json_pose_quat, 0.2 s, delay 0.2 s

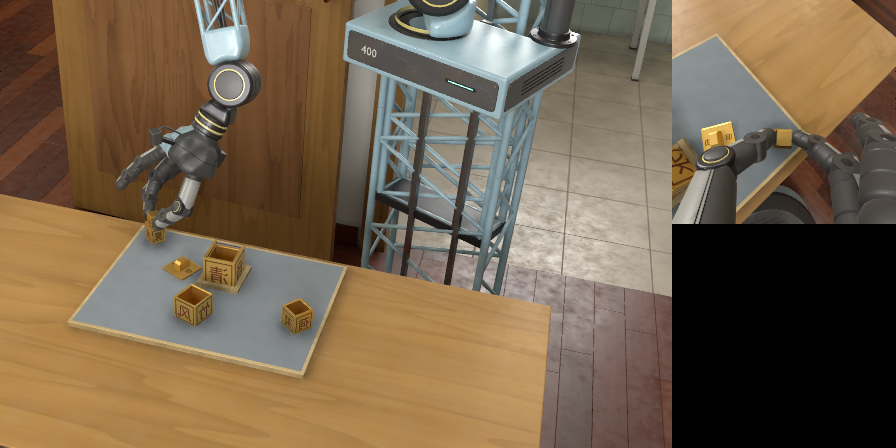R 589 -206 69, 49 -23 -84, -33 -94 6, 19, tips 0 -22 176, 30 95 176, 0 20 178, -30 96 176. Camera 1535 868 1005, -68 -48 -55, -62 78 7
{"arm": {"position": [0.589, -0.206, 0.069], "rotation": [0.075, 0.947, -0.155, 0.271], "gripper": 0.019, "thumb": [0.000, -0.022, 0.176], "index": [0.030, 0.095, 0.176], "middle": [0.000, 0.020, 0.178], "ring": [-0.030, 0.096, 0.176]}}

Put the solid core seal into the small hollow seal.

{"arm": {"position": [0.588, -0.211, 0.094], "rotation": [0.049, 0.947, -0.161, 0.274], "gripper": 0.038, "thumb": [0.000, -0.031, 0.176], "index": [0.030, 0.117, 0.163], "middle": [0.000, 0.029, 0.178], "ring": [-0.030, 0.117, 0.164]}}
